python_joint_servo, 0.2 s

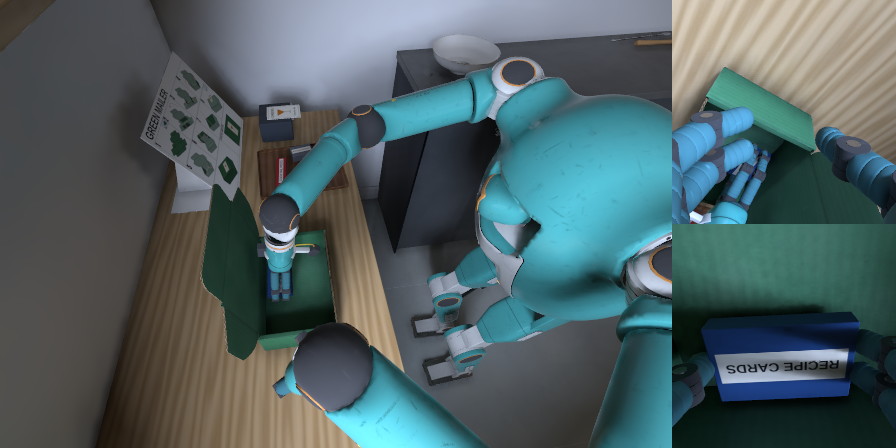R joints 96 25 -64 60 69 -86 -36, 618 -18 832, 14 0 -99, 1 100 0, 85, tips 0 -53 145, 12 50 147, -12 50 147. L joints 84 66 -42 94 92 -91 -104, 558 220 978, 14 -26 -96, 86 51 -2, 40, tips 0 29 146, 12 -28 147, -12 -28 147. Torso joints 429. Base. Camera 532 352 1508, -8 -60 -80, -99 14 0
right.servo_j([1.669, 0.438, -1.113, 1.054, 1.207, -1.496, -0.620])
right.gripper.move(0.085)
right.move_thumb(0.000, -0.053, 0.145)
right.move_index(0.012, 0.050, 0.147)
right.move_middle(-0.012, 0.050, 0.147)
left.servo_j([1.463, 1.158, -0.727, 1.640, 1.600, -1.596, -1.813])
left.gripper.move(0.040)
left.move_thumb(0.000, 0.029, 0.146)
left.move_index(0.012, -0.028, 0.147)
left.move_middle(-0.012, -0.028, 0.147)
torso.move(0.429)
base.move(0.000, 0.000, 0.000)

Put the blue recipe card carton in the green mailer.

right.servo_j([1.657, 0.432, -1.115, 1.047, 1.198, -1.482, -0.623])
right.gripper.move(0.071)
right.move_thumb(0.000, -0.041, 0.146)
right.move_index(0.012, 0.041, 0.147)
right.move_middle(-0.012, 0.041, 0.147)
